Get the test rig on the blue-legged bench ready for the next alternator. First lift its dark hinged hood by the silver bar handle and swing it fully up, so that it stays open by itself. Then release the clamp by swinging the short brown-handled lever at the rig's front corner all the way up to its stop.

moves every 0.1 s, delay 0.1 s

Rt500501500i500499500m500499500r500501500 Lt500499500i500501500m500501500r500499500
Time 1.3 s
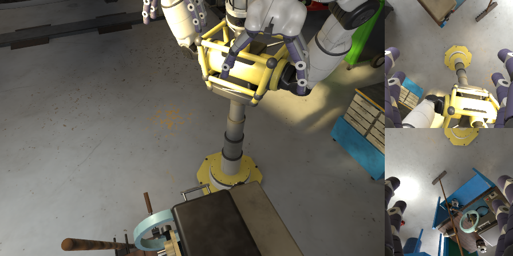C545 R481606515500600500591500459202t529383735i529616735m471616735r471384735e463580616 L553611420500600500409500541202t529617735i529383734m471383734r471617734e638585478

R498506496500502498500t500512500i500488500m500488500r500512500e490503498 L499503500499499502500t500488500i500512500m500512500r500488500e508501498
R495516491500504495500e475509495 L497506499497497504500i500512500m500512500r500488500e521502496
R490528484500507490500t500510499i500489499m500489499r500511499e465513495 L495510497495494508500t500490500i500511500m500511500r500489500e535503495
R486538478500510486500t500506499i500490499m500490499r500510499e452520493 L493514497493492511500t500494500i500511500m500511500r500489500e546505495
R485542476499512485500t500505500i500489500m500489500r500511500e446525494 L493516497492491513500t500495500i500511500m500511500r500489500e550507495
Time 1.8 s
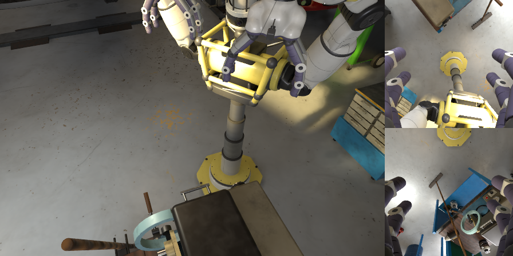C545 R479615510509600499587492452179t529397734i529602735m471602735r471398735e454583615 L552615419493600494406495535181t529603735i529397735m471397735r471603735e646585477

R484545475499512484500t500506500i500488500m500488500r500512500e449525499 L493516498491491514500t500495500i500511500m500511500r500489500e551510494
R485546476499512483500t500508500i500488500m500488500r500512500 L493516498491491514500t500493500i500511500m500511500r500489500e550513492
R484547476498512483500t500508500i500488500m500488500r500512500 L493516498491492514500t500492500i500511500m500511500r500489500e547515490
R483547476498512484500t500508500i500488500m500488500r500512500 L492518498492492514500t500491500i500511500m500511500r500489500e544517489
R482548477498512485500t500508500i500488500m500488500r500512500 L491518498492492514500t500491500i500511500m500511500r500489500e540518489
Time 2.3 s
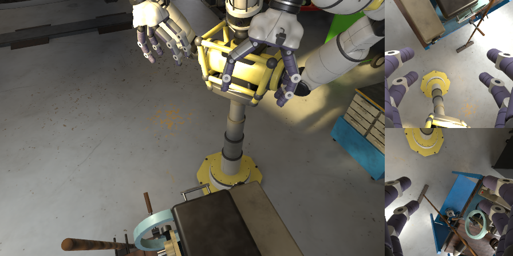C545 R473637498533594494571471436152t529408734i529585734m471585734r471415734e430595614 L547623417476594476404481521154t529593735i529414735m471414735r471586735e669590474

R484548477498512485500t500509500i500488500m500488500r500512500 L491518497492492514500t500491500i500511500m500511500r500489500e536519488
R484549478498513485500t500510500i500488500m500488500r500512500 L492518497492492513500t500491500i500512500m500512500r500488500e532519488
R483549478498513485500t500510500i500488500m500488500r500512500 L492519497492492513500t500491500i500512500m500512500r500488500e528519488
R483548478498512485500t500510500i500488500m500488500r500512500 L491519498492492513500t500491500i500512500m500512500r500488500e524518488
R484549478498512485500t500510500i500488500m500488500r500512500 L490520498492492513500t500490500i500512500m500512500r500488500e520517487
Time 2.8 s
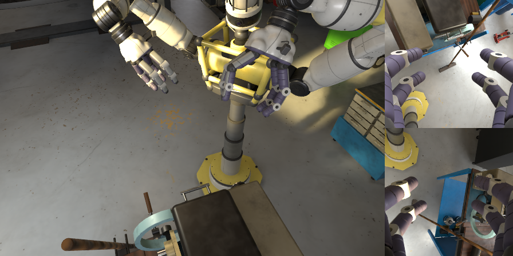C545 R465665484557580481541452422114t529424734i529564734m471564734r471436734e411610617 L541633414459579455410458509118t529577735i529434735m471434735r471566735e686599469

R484549478499512486500t500511500i500488500m500488500r500512500 L490520497492492512500t500490500i500512500m500512500r500488500e515515487
R483550478499513485500t500512500i500488500m500488500r500512500 L490522497492492512500t500489500i500512500m500512500r500488500e510514487
R483550477498513485500t500512500i500488500m500488500r500512500 L489522497492492512500t500489500i500512500m500512500r500488500e506513487
R484551478498513485500t500512500i500488500m500488500r500512500 L488522497492492512500t500488500i500512500m500512500r500488500e500511485
R485550477498513485500t500512500i500488500m500488500r500512500 L488523496492492512500t500488500i500512500m500512500r500487500e495509484
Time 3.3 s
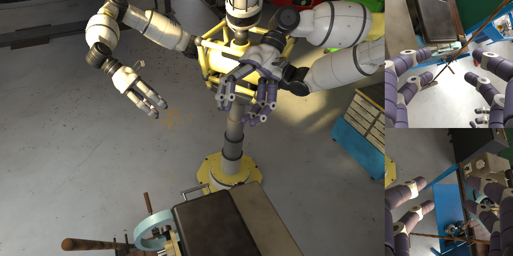C545 R457690471571562466509444418077t529443734i529546734m471546734r471454735e394629617 L535644412452560436421439503082t529560735i529452735m471452735r471548735e693606462

R485549477499514485500t500512500i500488500m500488500r500512500 L488523496492491512500t500488500i500506500m500506500r500494500e489508482
R485548478499513486500t500512500i500488500m500488500r500512500 L488523496492491511500t500487500i500506500m500506500r500494500e482507480
R486547478498513486500t500512500i500488500m500488500r500511500 L488524496492491511500t500487500e475506477
R486548477498514485500t500512500i500495500m500495500r500505500 L487525496491491511500t500497499i500507499m500507499r500493499e468501480
R486547476499514485500t500512500i500496500m500496500r500504500 L486525495491491511500t500491497i500517495m500517495r500484495e461495487
